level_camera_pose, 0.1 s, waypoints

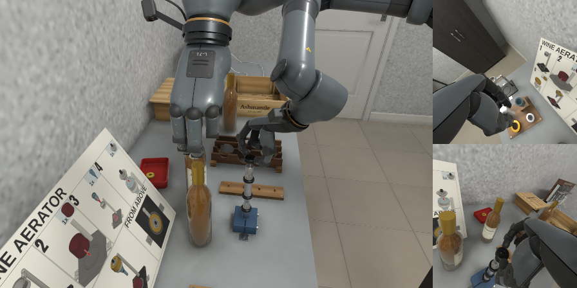R 83 407 564, -23 97 -13, -45 1 89, 10, tips 18 27 108, 25 64 109, 6 44 67, -13 41 60. L -33 241 382, 2 98 17, 12 -17 98, 11, tips 16 -32 123, 25 -60 125, 6 -60 124, -14 -43 56. Camera 616, 0 54 84, 100 -1 0
R521602391477597487455501589010t500500500i500500500m500500500r500500500 L492560346502598517512483598011t500500500i500500500m500500500r500500500

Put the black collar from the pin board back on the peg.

R521603391476596487455501589008t500501499i500497498 L492560346502598518512482598000t502490498i500508497m500503499
